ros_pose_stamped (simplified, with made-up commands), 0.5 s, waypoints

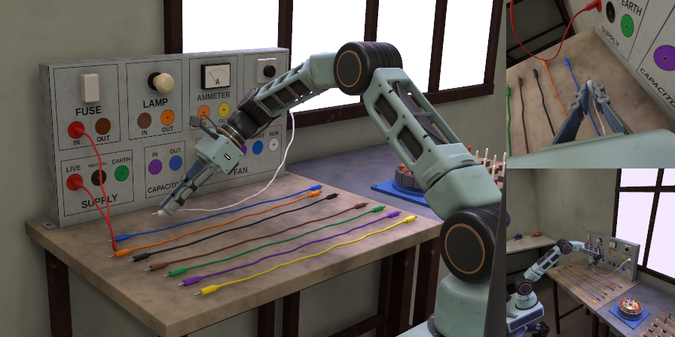R 696 117 42, 19 69 -70, 97 -25 1, 11. Base. Camera -421 831 504, 74 -62 -28, -64 -77 2
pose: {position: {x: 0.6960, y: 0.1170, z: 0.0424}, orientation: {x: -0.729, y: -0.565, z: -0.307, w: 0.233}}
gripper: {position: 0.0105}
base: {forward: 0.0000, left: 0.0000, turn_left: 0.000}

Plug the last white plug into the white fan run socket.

pose: {position: {x: 0.6692, y: -0.0031, z: 0.1342}, orientation: {x: -0.826, y: -0.400, z: -0.391, w: 0.065}}
gripper: {position: 0.0000}
base: {forward: 0.0002, left: 0.0000, turn_left: 0.000}
